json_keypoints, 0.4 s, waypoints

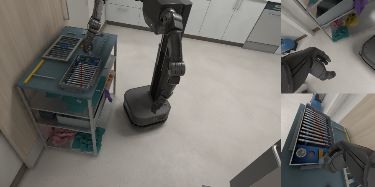R 562 -48 934, -12 -6 -99, 90 42 -13, 23, tips 13 21 104, 20 56 105, 5 57 105, -8 34 48, -18 35 43. L 141 381 596, -26 0 -97, -97 0 26, 30, tips 13 -18 105, 18 -61 105, 3 -60 105, -10 -61 102, -23 -62 92. Base. Camera 771 1208 1807, -34 -61 -72, -92 38 11
{"right": {"points": [575.5, -40.7, 1053.4, 542.4, -56.9, 937.2, 580.7, -39.2, 931.6], "thumb": [12.8, 21.2, 104.5], "index": [19.6, 55.5, 105.2], "middle": [5.3, 57.0, 105.3], "ring": [-8.4, 34.4, 47.6], "little": [-18.3, 34.6, 43.3]}, "left": {"points": [171.3, 380.7, 711.6, 116.4, 380.6, 602.0, 164.8, 380.7, 589.2], "thumb": [12.6, -17.9, 104.6], "index": [17.7, -60.8, 105.1], "middle": [3.4, -60.3, 105.3], "ring": [-10.4, -61.3, 102.3], "little": [-23.2, -62.4, 91.9]}, "base": [0.0, 0.0, 0.000]}

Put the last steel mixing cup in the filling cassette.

{"right": {"points": [568.8, 3.2, 1027.6, 542.6, -12.1, 910.7, 566.2, 1.4, 906.9], "thumb": [14.8, 39.5, 98.8], "index": [18.2, 45.4, 102.4], "middle": [5.0, 48.2, 102.3], "ring": [-8.4, 34.5, 47.4], "little": [-17.7, 33.9, 43.9]}, "left": {"points": [171.3, 381.0, 711.6, 116.5, 380.8, 601.9, 164.7, 380.8, 589.2], "thumb": [12.6, -17.6, 104.1], "index": [17.6, -60.1, 105.2], "ring": [-10.4, -61.2, 102.3], "little": [-23.2, -62.3, 91.9]}, "base": [0.1, 0.2, 0.000]}
